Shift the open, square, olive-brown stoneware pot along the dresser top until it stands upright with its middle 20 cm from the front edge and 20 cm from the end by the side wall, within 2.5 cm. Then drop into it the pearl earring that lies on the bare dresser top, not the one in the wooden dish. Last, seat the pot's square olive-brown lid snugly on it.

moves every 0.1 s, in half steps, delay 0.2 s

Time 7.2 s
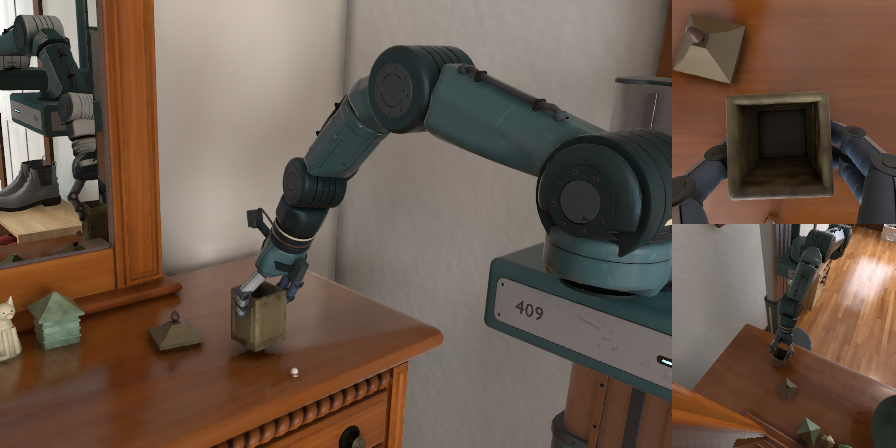C517 R475604490469589532572500570054t500463622i510532623m490532623e521518434

R521498585500524502500
R518498573502522500500
R513500555502516500500
R508508534500510500500
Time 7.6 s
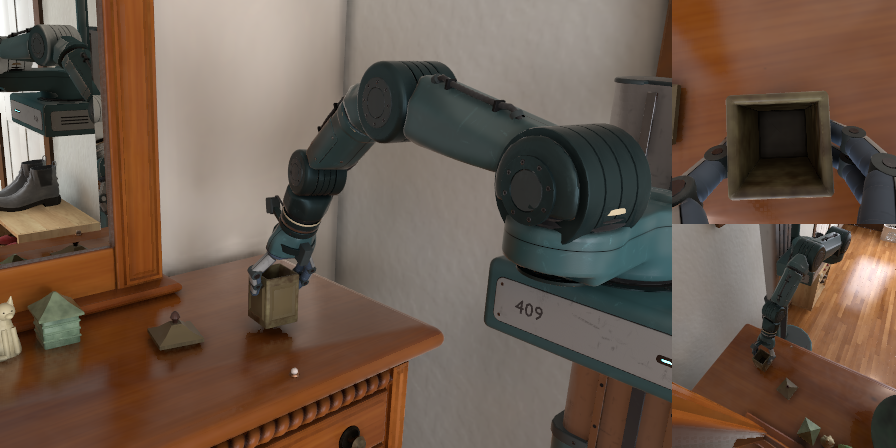C517 R479604509474589537583501556054t500463622i510532623m490532623e519523444

R505514514
R502512502
R502506498502500502500
R502500498
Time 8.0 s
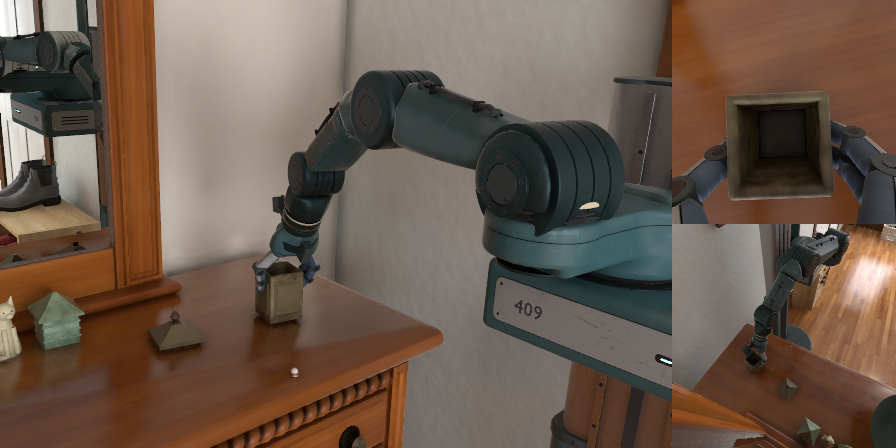C517 R480607515477590538586500551054t500463622i510532623m490532623e517526450

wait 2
Rt500520498i500486498m500486498
Rt500508502i500496502m500496502
Rt500492504i500514504m500513504
Rt500477501i500523502m500523502
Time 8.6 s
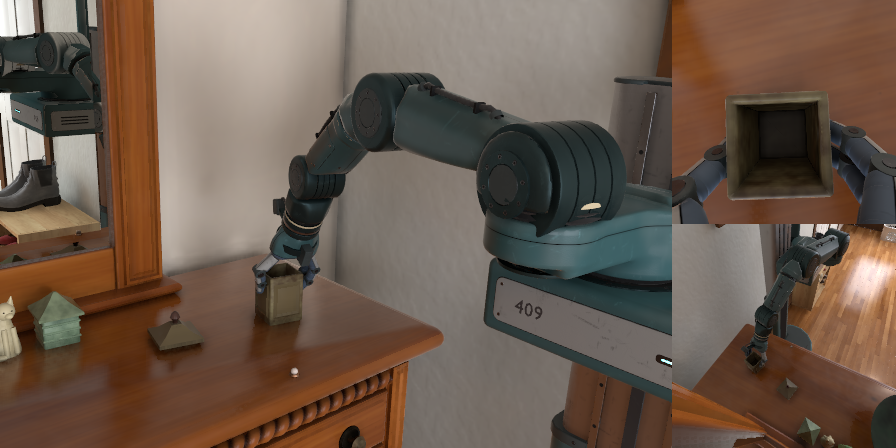C517 R480607515477589539586500551055t500463622i510532623m490532623e517527450

Rt500475498i500526499m500526499
Rt500482497i500518497
Rt500492498i500512497m500512497
Rt500496499
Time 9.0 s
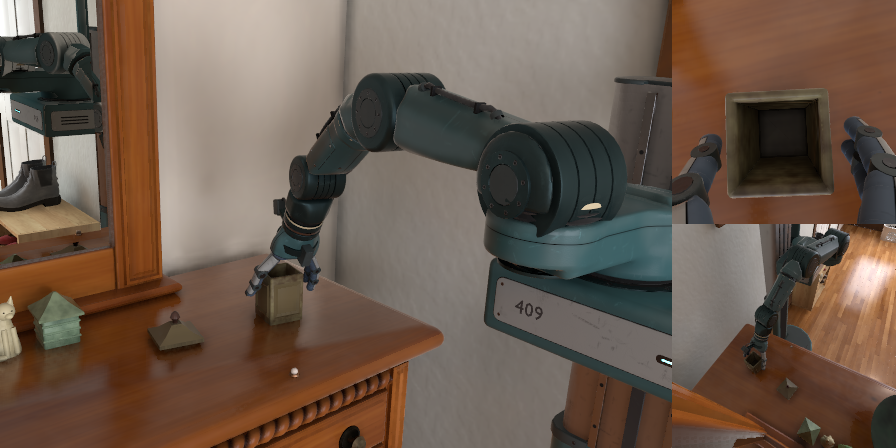C517 R480607515477589539586501550097t500442624i510554626m490554626e517527450

R502500498t500496499
R502488496t500507499i500492499m500493499
R504468494498500498500t500512500i500489500m500489500
R507444486494500496500i500490499m500489499
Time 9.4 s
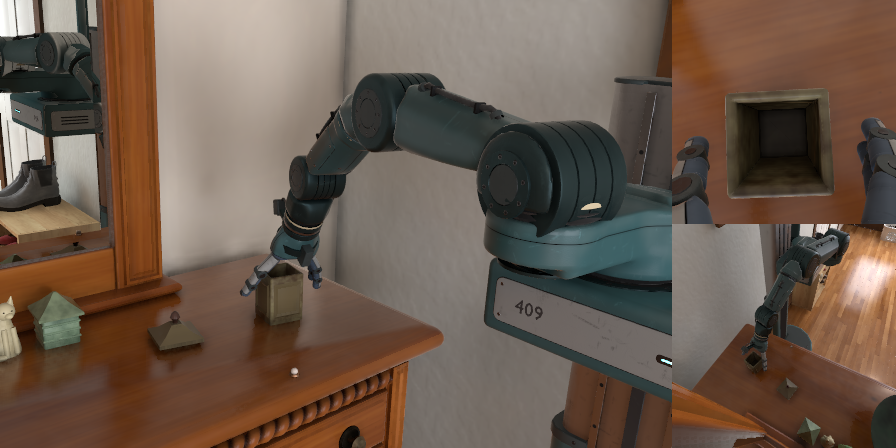C517 R480606515477589539586501550106t500437623i510561624m490561624e518526450

R508424473490500495500t500509499i500492499m500492499
R511426451485500491500t500503501i500498501m500498501
R512450427479500487500t500498500i500498500m500498500
R513486411477500487500t500505500i500491497m500490496e504474464
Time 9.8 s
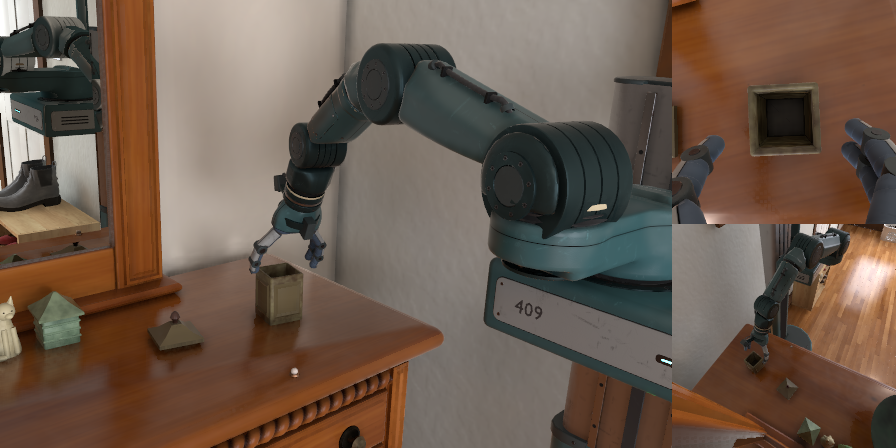C517 R482593509480592533586500551084t500450623i510549623m490549623e519515446

R514522403475500487500t500509497i500490496m500490495
R514546403477500485500t500511496i500489492m500488491
R514554405477500487500t500509493i500488487m500488488
R513554409479498487500t500507493i500489489m500489490
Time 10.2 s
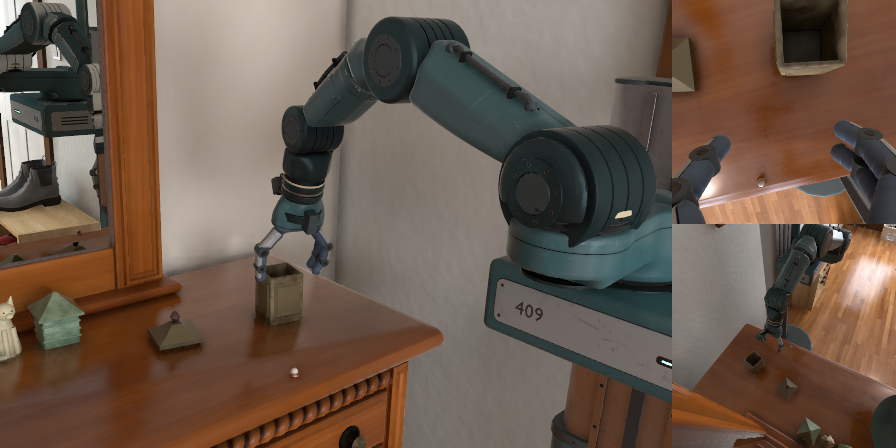C517 R485595489490598517586500550068t500457621i510539620m490538619e519512438

R513552415481500489500t500509491i500490493m500490494
R512542429483500491500t500511491i500490498m500490498
R509528449488500493500i500494499m500494499
R504516472t500506497i500495500m500495500
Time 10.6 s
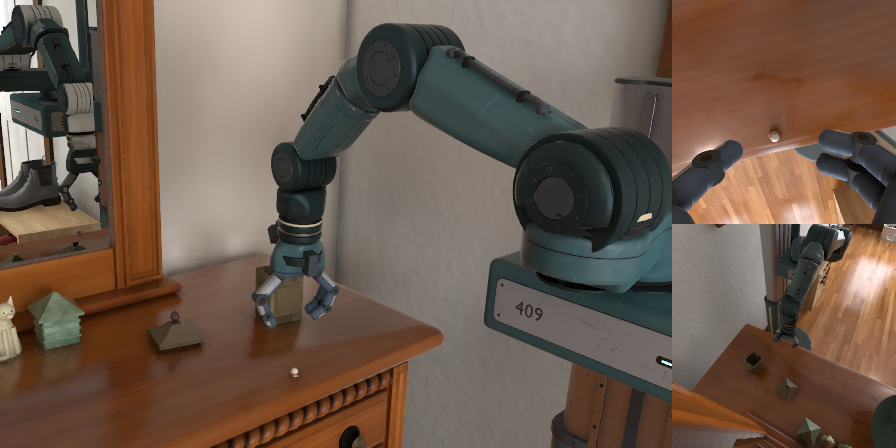C517 R488605472497600505586500551047t500466613i510528610m490527610e518513435

R501506490496500498500t500504499i500496500m500497500
R502502498498500500500t500504500
Rt500507499i500499499m500499499
Rt500510498i500497498m500496498
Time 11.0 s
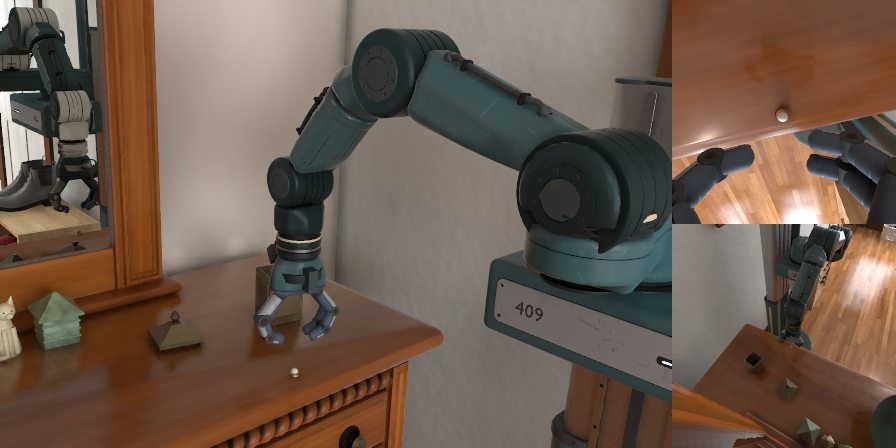C517 R489608467500600500586500551033t500474608i510521609m490521609e517514434

R500506500t500501500i500499500m500499500
R500520500t500503499i500495499m500495499
R500536502t500498501i500500501m500501501
R500548502
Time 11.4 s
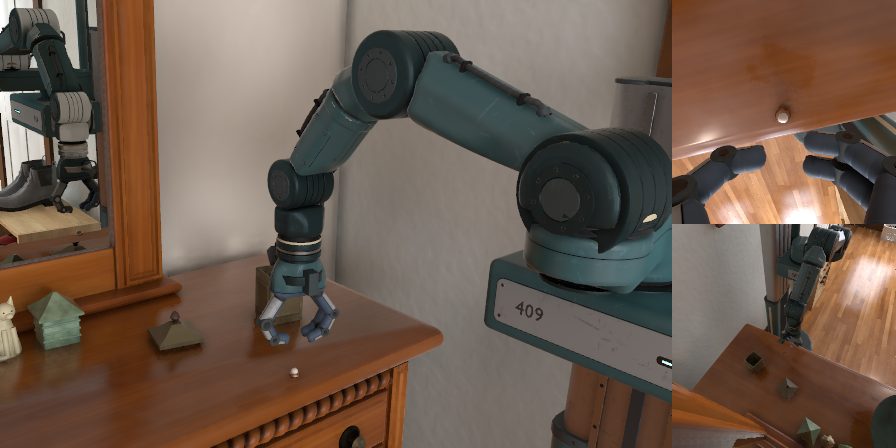C517 R489610467500600500586500551024t500480607i510519609m490519608e517515434

R500546500t500499501
R500536500
R502524500i500501500e502524500
R502516500e500516500
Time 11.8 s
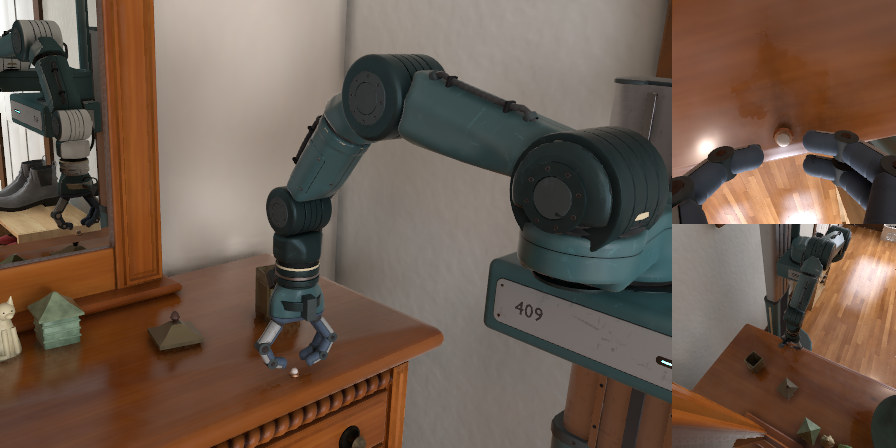C517 R488620467500600500586500551025t500479608i510519609m490519609e514522436

R502510500
hold
R502500500
hold
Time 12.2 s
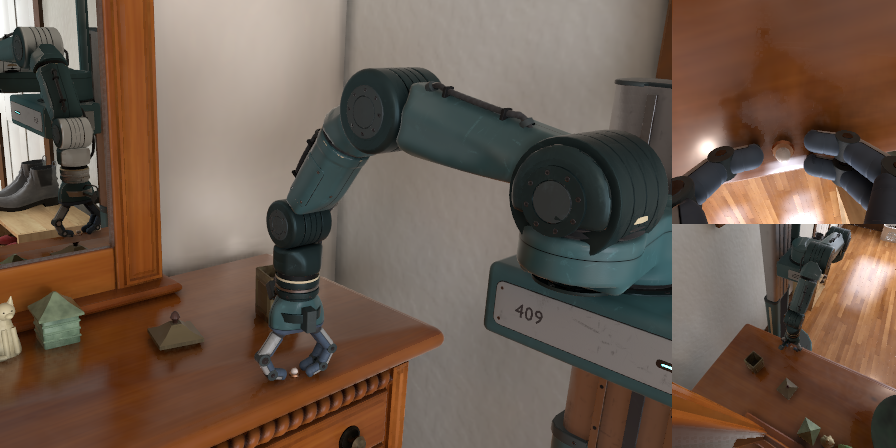C517 R488623467500600500586500551026t500479608i510519609m490519609e514524437

hold
hold
hold
R502500498
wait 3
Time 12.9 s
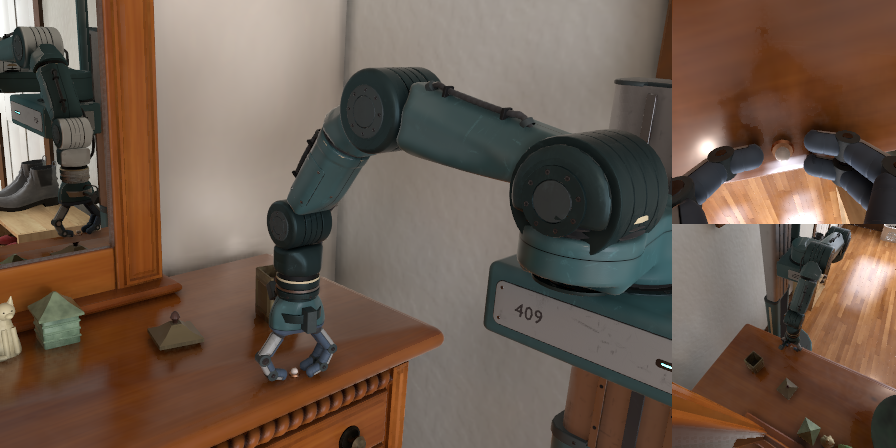C517 R489623467500600500586500551026t500479608i510519609m490519609e514524436

hold
R500502500t500505500i500496500m500496500
Ri500495500m500495500
Rt500505500
Rt500503500i500495500m500495500
Rt500502500i500495500m500495500
R502502500t500502500i500495500m500495500
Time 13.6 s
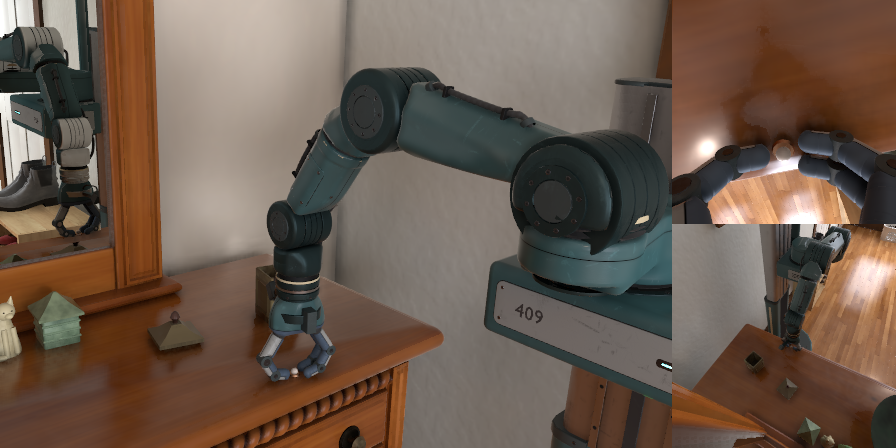C517 R488623467500600500586500551017t500484608i510515609m490515609e514524436

Rt500503500i500495500m500495500
Rt500503500i500495500m500495500
Rt500504500i500496500m500496500
Rt500499500i500495500m500496500
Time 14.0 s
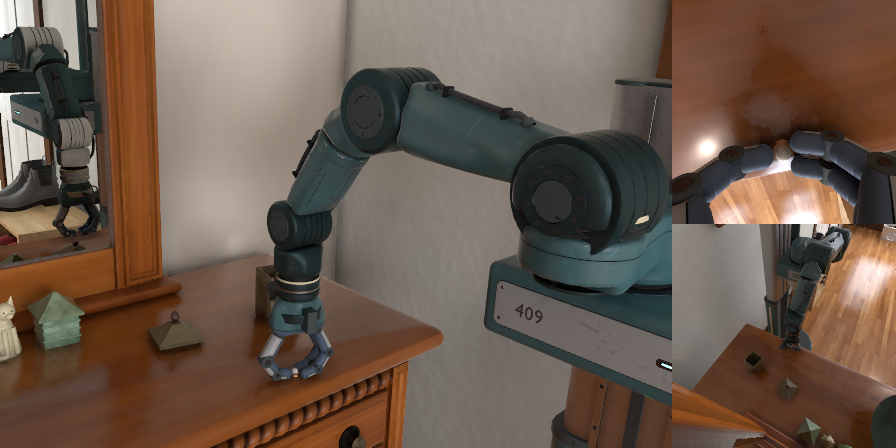C517 R489623467500600500586500551009t500486608i510510609m490510609e514524436

Ri500501500m500496500
Rt500501499i500499499m500499499
Rt500504498i500499499m500499499
Rm500500499
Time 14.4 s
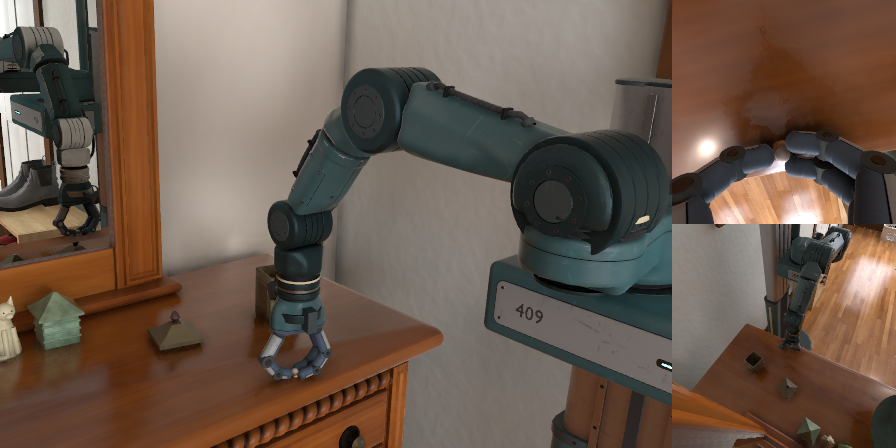C517 R489623467500600500586500551007t500486608i510508609m490506609e514524436

R500498500t500504499i500498500
R500482504502500502500i500497499m500499499
R499464512504500504500m500498499
R496452536508500506500t500504499i500496498m500497499
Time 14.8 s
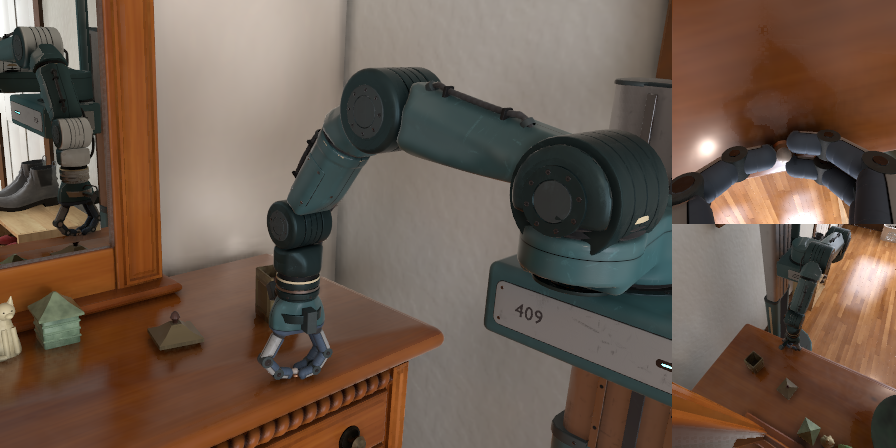C517 R488622467500600500586500551006t500488607i510509609m490507609e514524436

R492446563514500507500
R489444579519500511500t500505497i500495497m500496498
R487444585521500511500
R487444587521500511500
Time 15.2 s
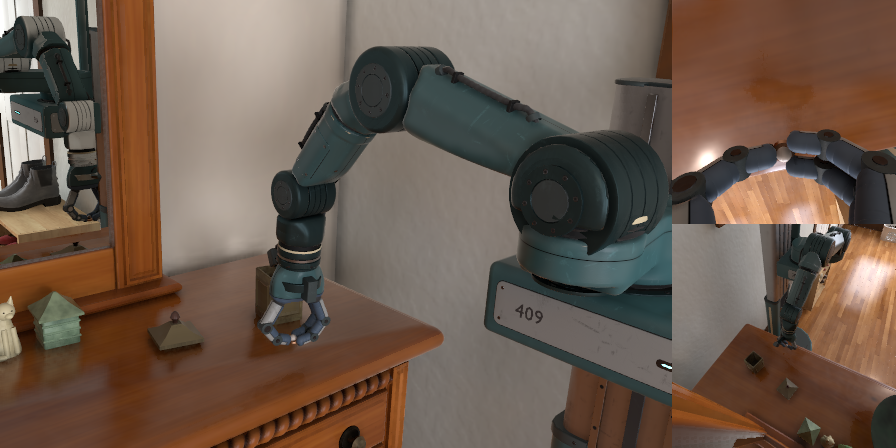C517 R487612476495600508586500551005t500488608i510509609m490507609e516519437

R485448587521500513500
R485456591521498513500e506506526
R486466593521498511500e502514528
R487482587519500511500e498524534
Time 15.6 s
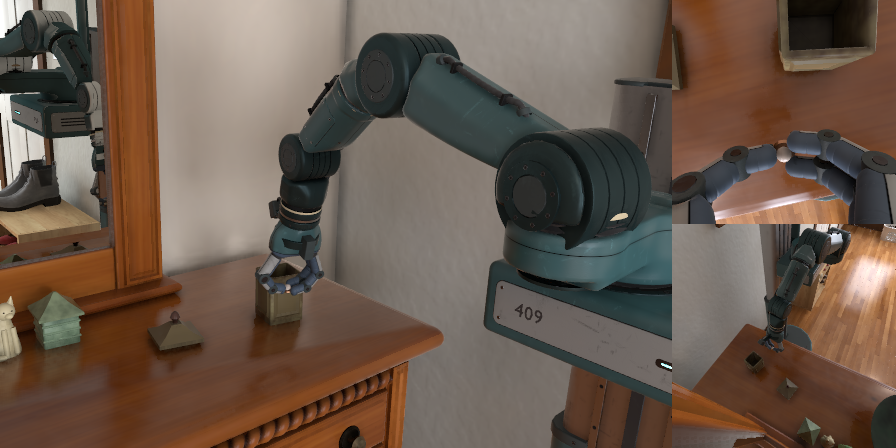C517 R483600495486596523586500551005t500488608i510509609m490507609e518516441

R489496577517502511500
R491506555512500507500
R496512532
R499508514
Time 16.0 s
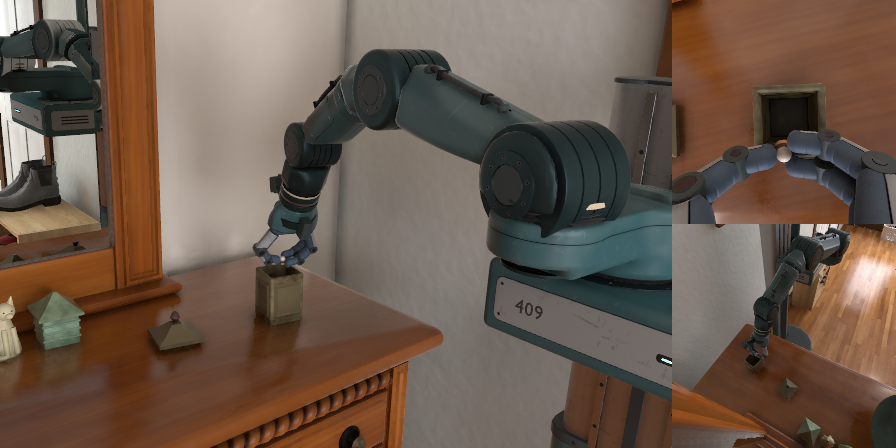C517 R480597514479591535586500551005t500488608i510509609m490507609e518520448

hold
hold
hold
hold
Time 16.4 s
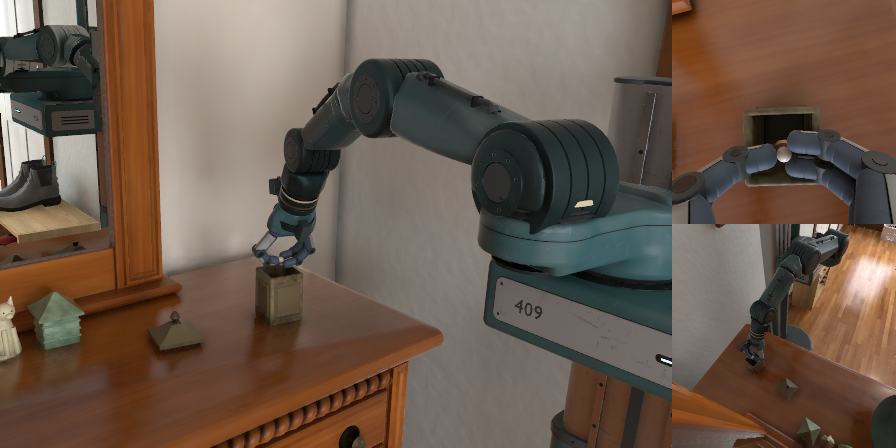C517 R479599517478591536586500552005t500488608i510509609m490507609e517523451

Rt500504498i500495498m500497498
Rt500501499i500498499m500499499
Rt500499500i500501500m500501500
Rt500498500i500502500m500502500
Rt500496500i500504500m500504500
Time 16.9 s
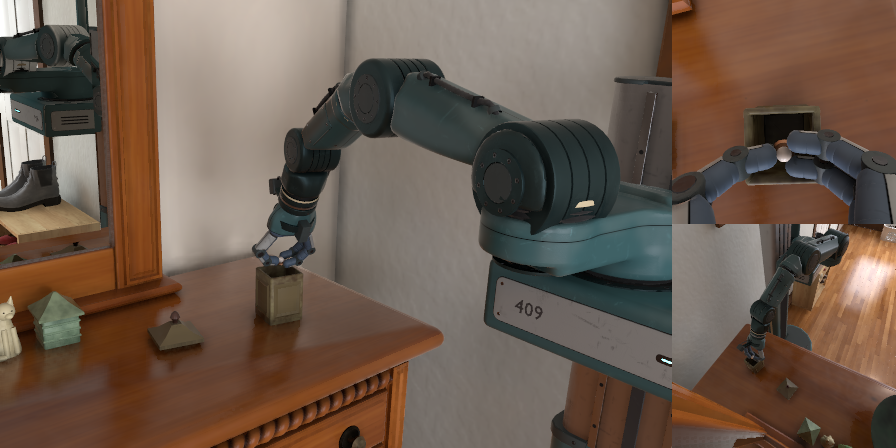C517 R479599517478591536586500552006t500488608i510509609m490507609e517523451

Rt500495500i500505500m500505500
Rt500494500i500508500m500510500
hold
hold
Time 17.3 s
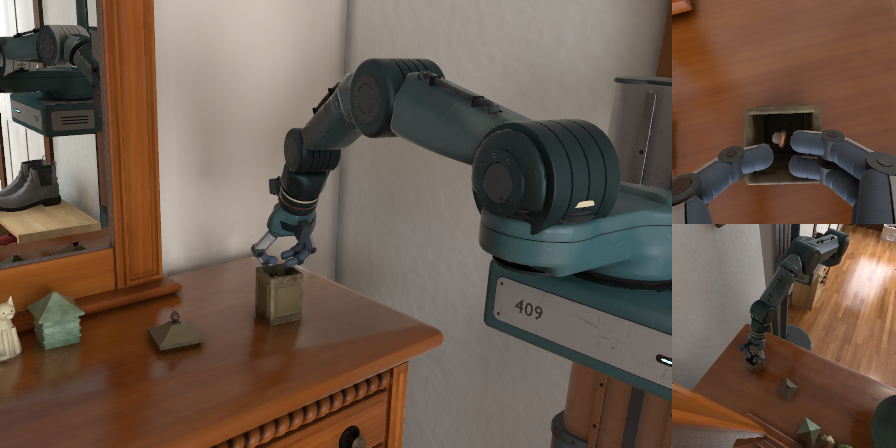C517 R479599517478591536586500552014t500484608i510513609m490511609e517523451

hold
hold
hold
hold
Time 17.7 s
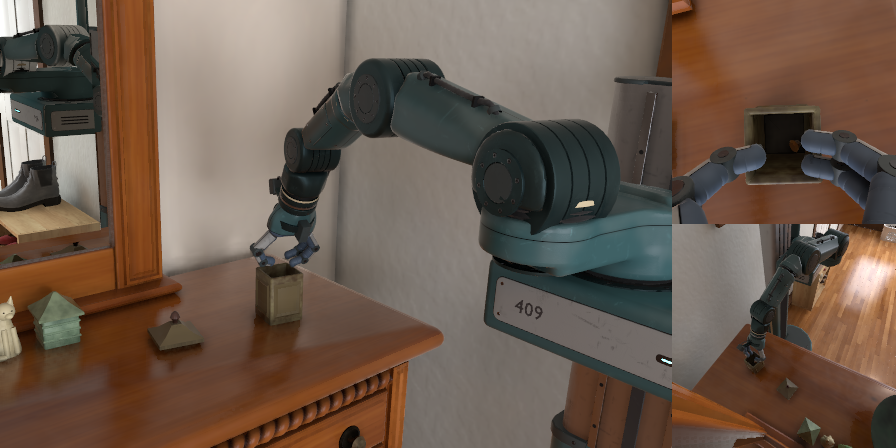C517 R479599517478591536586500552023t500481608i510518609m490518609e517523451

hold
hold
hold
hold
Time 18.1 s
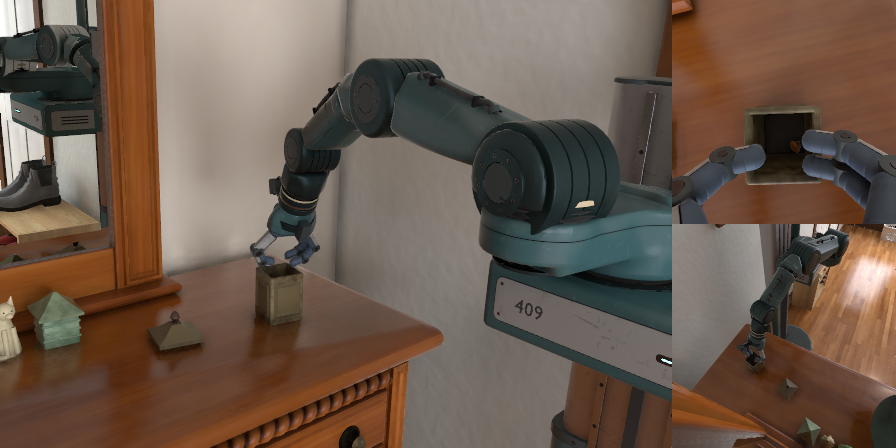C517 R479599517478591536586500552024t500480608i510518609m490519609e517523451

R489496489t500499500i500502500m500502500
R473490478
R454486463500502500500
R439488452498502500500t500499500
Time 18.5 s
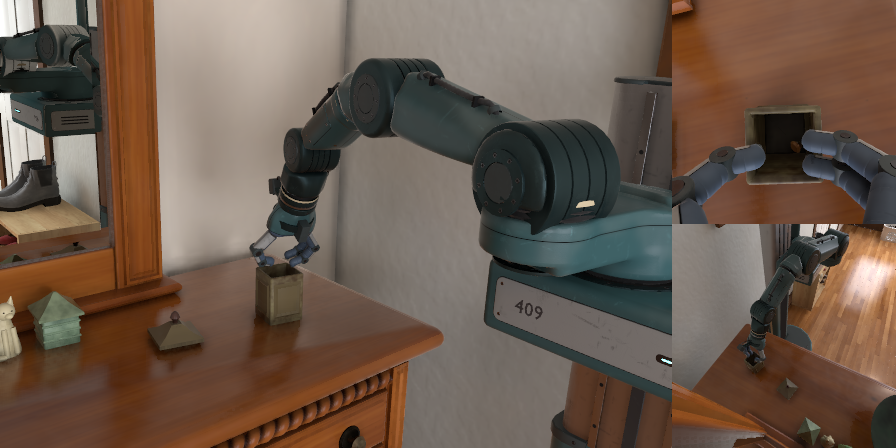C517 R477598515478591536586500551025t500480608i510519610m490519609e515522449

R429494446498502498500
R423500445498502498500
R422508443496502498500
R424512442
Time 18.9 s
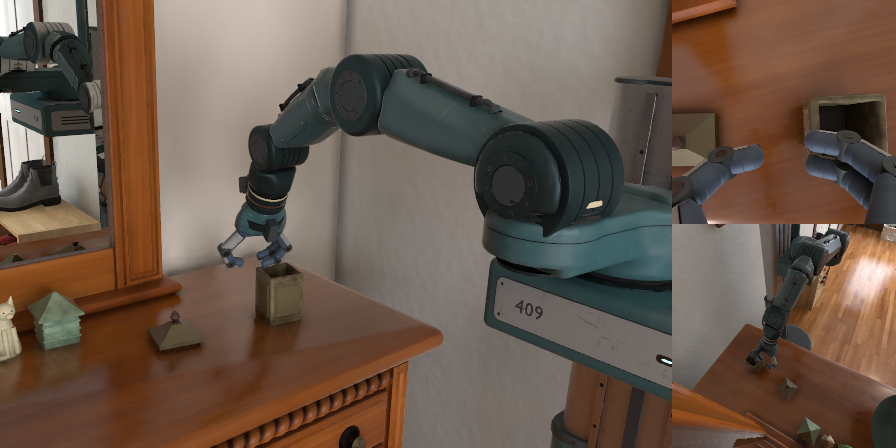C517 R464597505480591535586500550027t500479608i510520610m490520609e507522443

R431512448498502500500
R439512454
R454510465498500500500
R471506478
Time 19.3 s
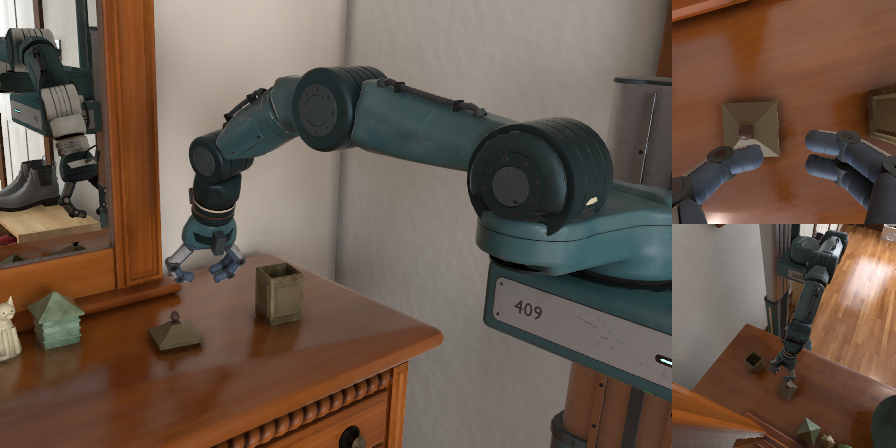C517 R449599494481592534587500549027t500479608i510520610m490520609e500525440

R489502489
hold
hold
hold
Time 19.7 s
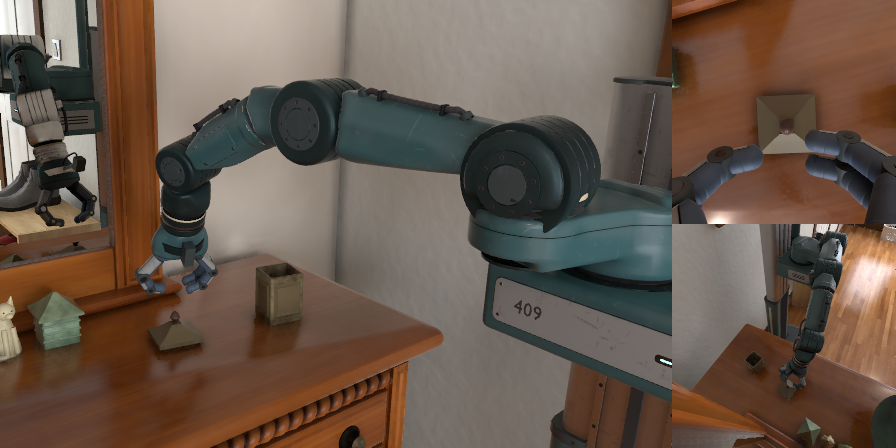C517 R442601489482593533587500549027t500479608i510520610m490520609e496528438

hold
hold
hold
R504496500
hold
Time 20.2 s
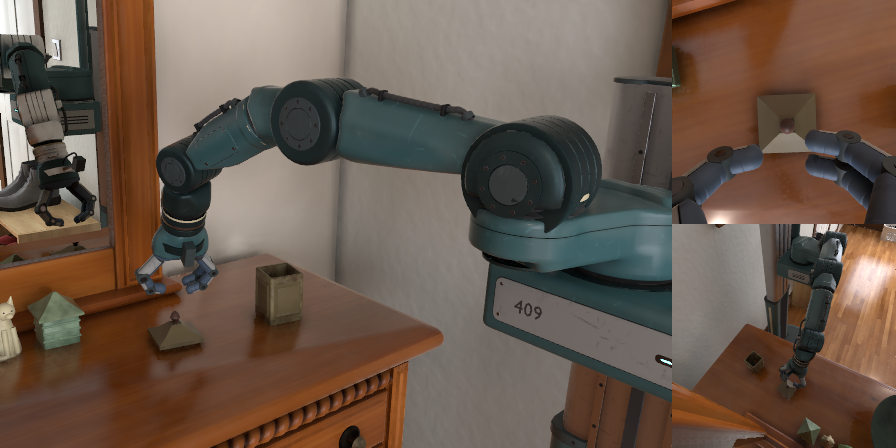C517 R442601489481593533587500549027t500479608i510520610m490520609e496528438

hold
hold
R500518504
R498536508
R496542508
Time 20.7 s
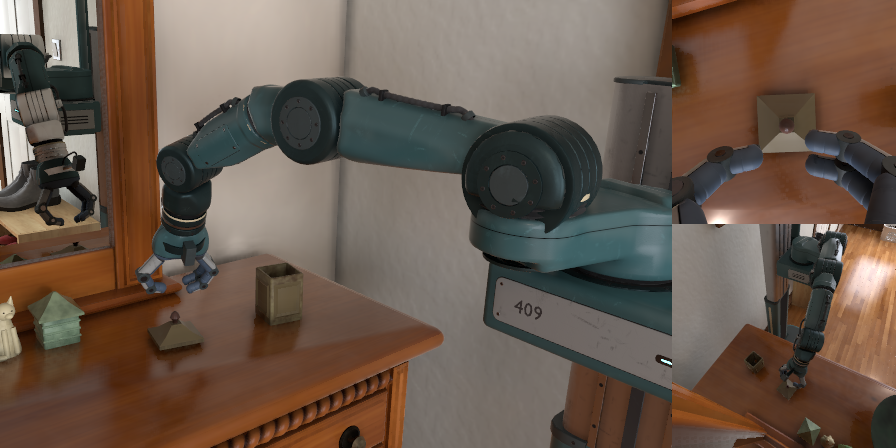C517 R442601489481593533587500549027t500479608i510520610m490520609e496529438

R498540508500500500500
R500536506
R502530502
R502516500
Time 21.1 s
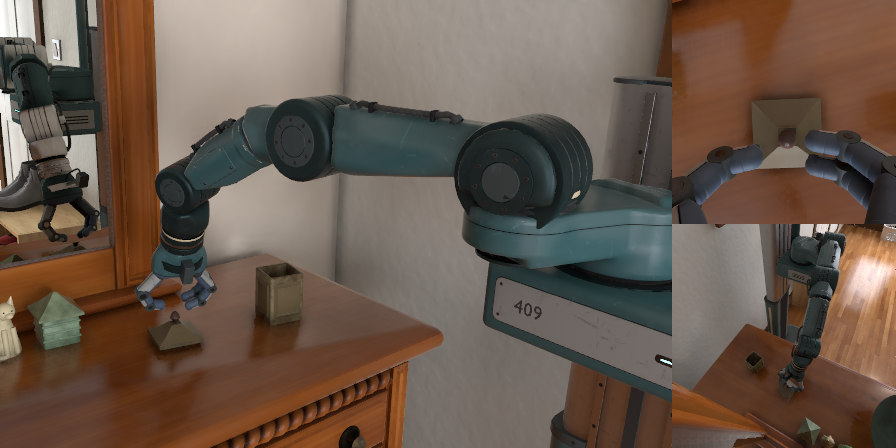C517 R441609490482593533587500549027t500479608i510520610m490520609e494534440

R502504500
hold
hold
Rt500505500i500495499m500496500
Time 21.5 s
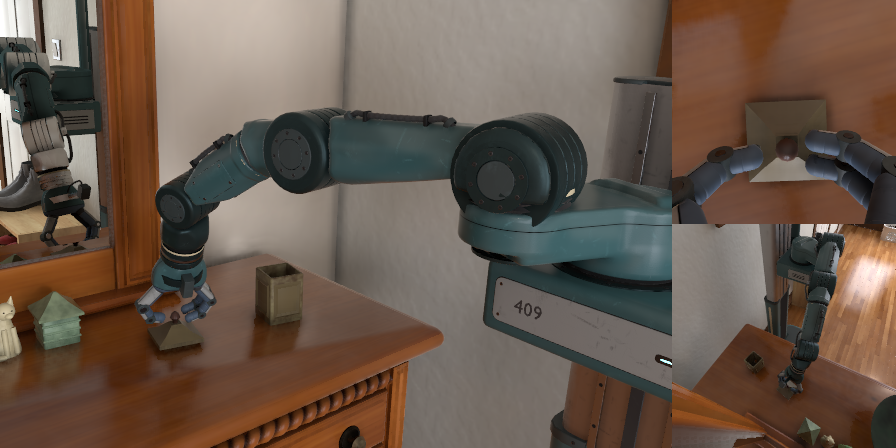C517 R441614491482593533587500549027t500479608i510520610m490520609e494537441

Rm500495500
Rt500505500i500495500
Ri500495500m500495500
Rt500502500i500495500m500495500
Rt500502500i500495500m500495500
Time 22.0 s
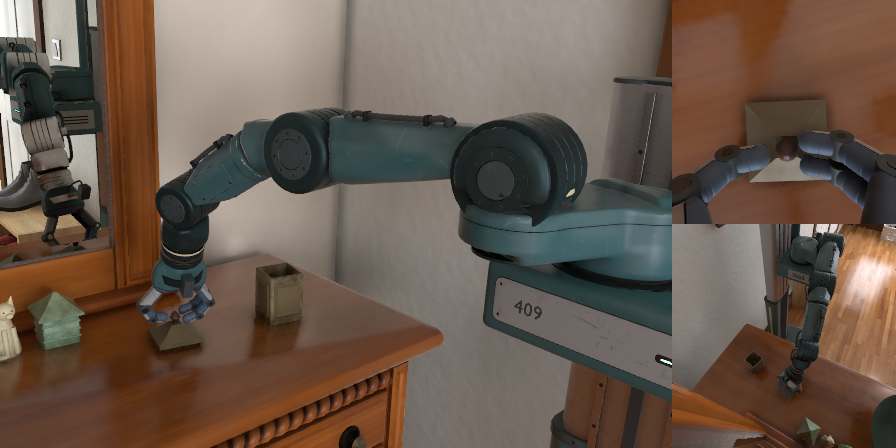C517 R441614491482593533587500549018t500484608i510516609m490516609e494537441

Rt500503500i500495500m500495500
Rt500503500i500495500m500495500
Rt500504500i500495500m500495500
Rt500504500i500497500m500495500
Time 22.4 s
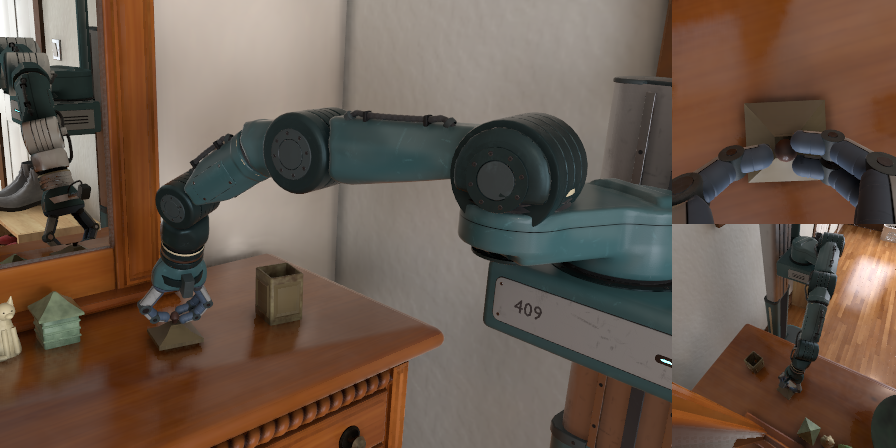C517 R441614491482593533587500549009t500487608i510510609m490510609e494537441

Rt500500499i500499499m500500499
Rt500502498i500497498m500499498
Rt500504496i500495496m500497497
Rt500505497m500496498
R502496498
R502488500t500505498i500495498m500495499e502500498
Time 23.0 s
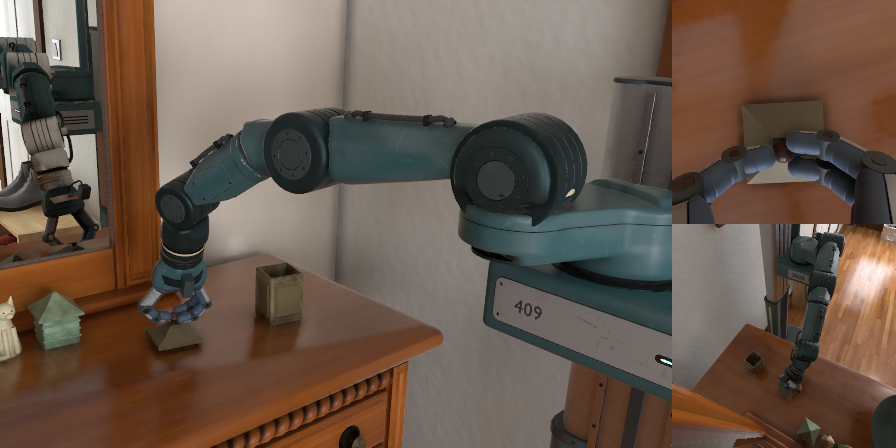C517 R441614491482593533587500549006t500488607i510508609m490508608e494537441

R504478500e506494494
R504468500t500506497m500495498
R502464500i500495498
R502468500
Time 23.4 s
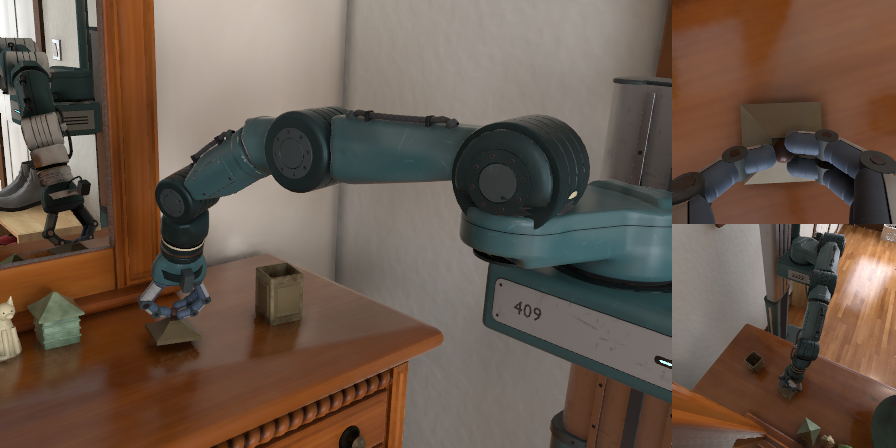C517 R441610491481593533587500549005t500488608i510507609m490508609e495535440

R502476500
hold
hold
hold
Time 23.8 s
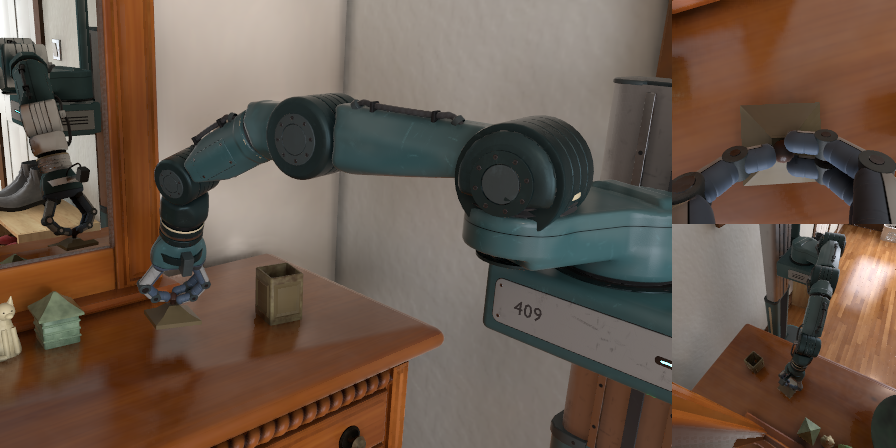C517 R441605491482593533587500549005t500488608i510507609m490508609e495533440

R514488507
R527476514502500500500
R541462524
R554452533504500500500
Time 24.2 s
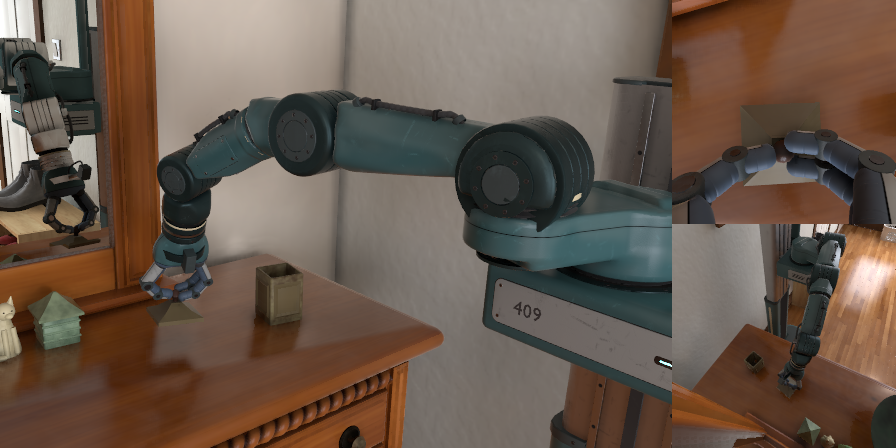C517 R442604492482593533587500549005t500488608i510507609m490508609e495532440

R565448540504500500500
R569450544504500500500
R573456546504498500500
R577466547504498498500
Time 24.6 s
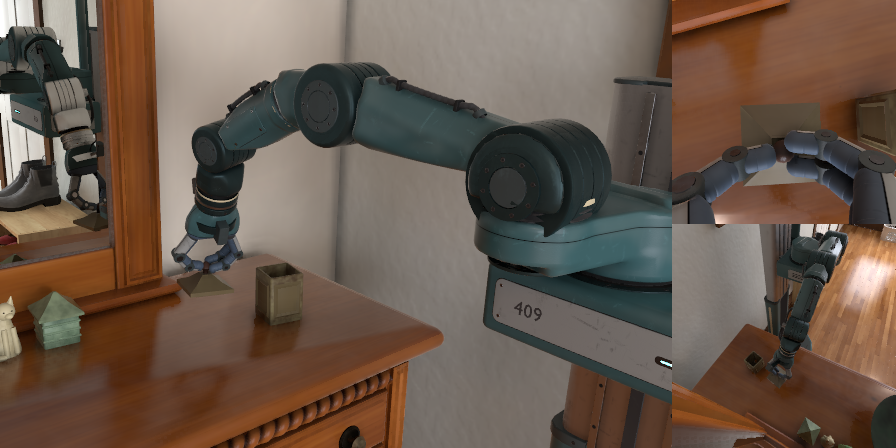C517 R455593501481592536587499549005t500488608i510507609m490508609e504522442

R579480547504500498500
R575490548504500500500
R562496538504500500500e533498516
R550500529504500498500
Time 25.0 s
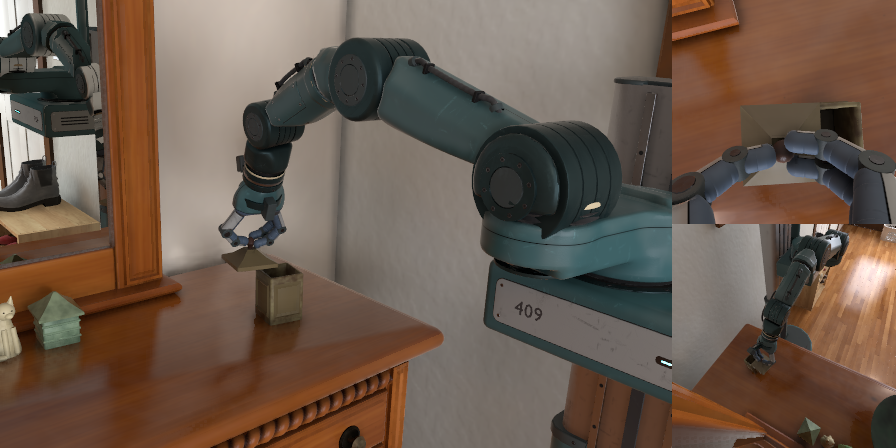C517 R470588510482591538587497550005t500488608i510507609m490508609e511517444

R533506518
R521512511502500500500
hold
R504502500
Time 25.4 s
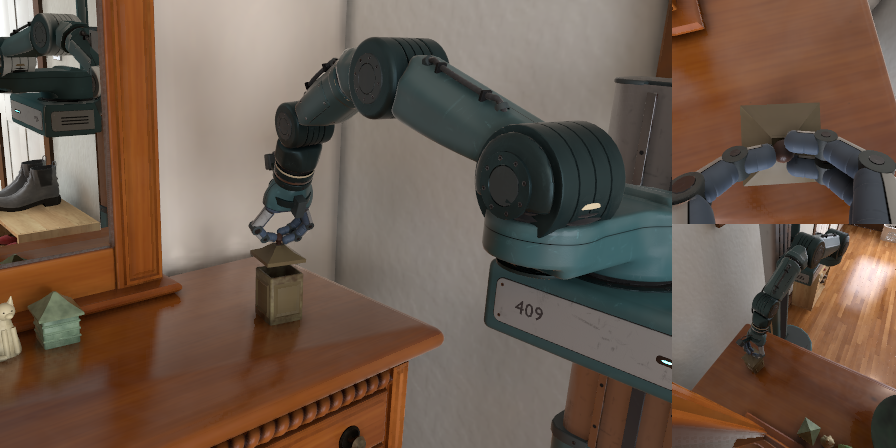C517 R479589516482590540586495550005t500488608i510507609m490508609e516517447

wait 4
R500498498
hold
hold
hold
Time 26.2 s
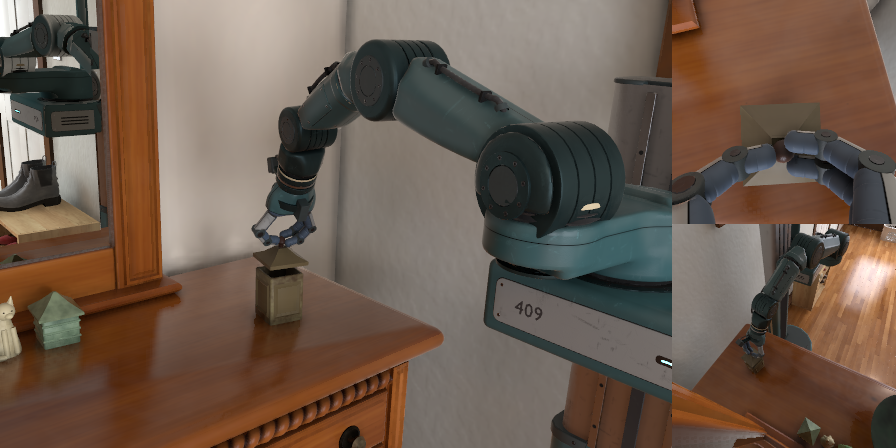C517 R479590517482590540586495550005t500488608i510507609m490508609e517518448

R502504498498498500500
R500510500498498498500
R500512500
R500512500
R502510498
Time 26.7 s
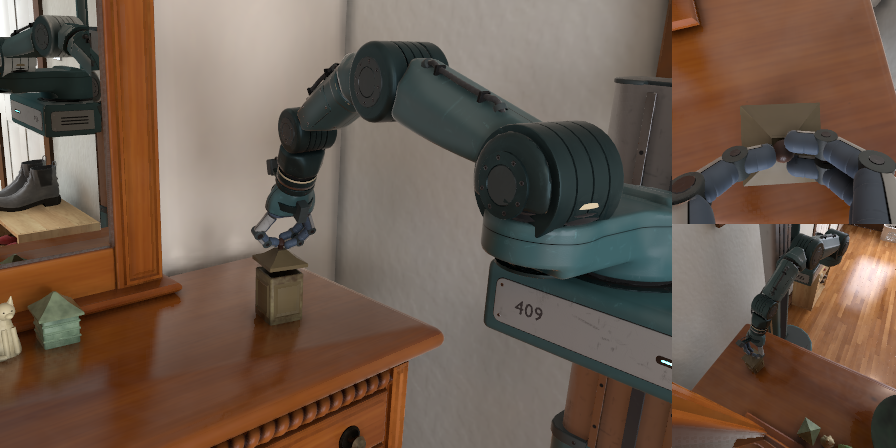C517 R479591517482590539586495551005t500488608i510507609m490508609e516518449

R502508498
R502504498
hold
hold
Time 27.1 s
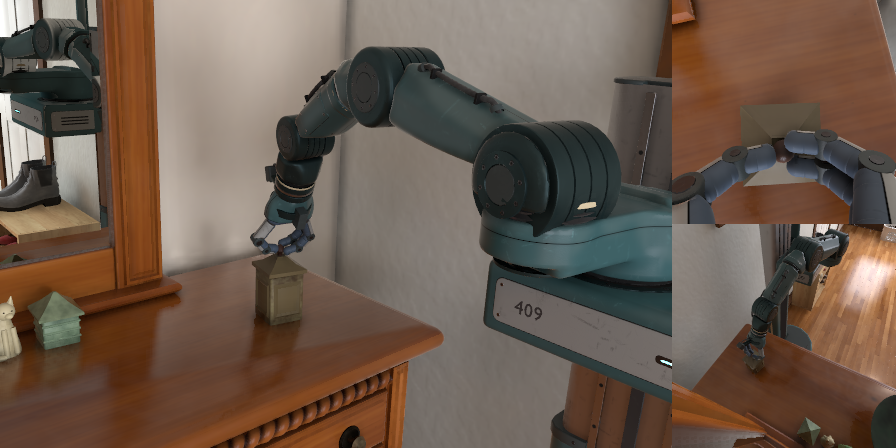C517 R479594517483590539586495551005t500488608i510507610m490508609e516520449

Rt500503499i500497499m500497499
Rt500500499i500499500m500499500
Rt500498500i500502500m500502500
R502496500t500497500i500503500m500503500
Rt500496500i500505500m500505500
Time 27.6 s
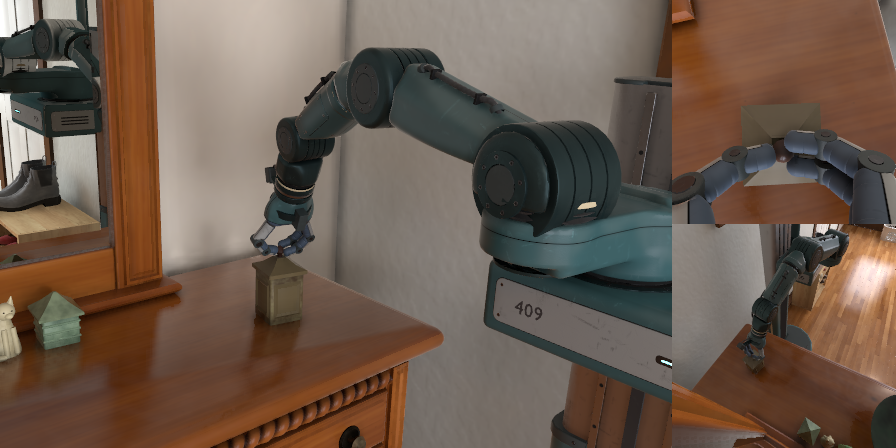C517 R479594517483590539586495551006t500488608i510507610m490508609e516520449

Rt500493500i500510500m500509500
Rt500493501i500511500m500511500
R502496498
R502480498t500497500m500505500
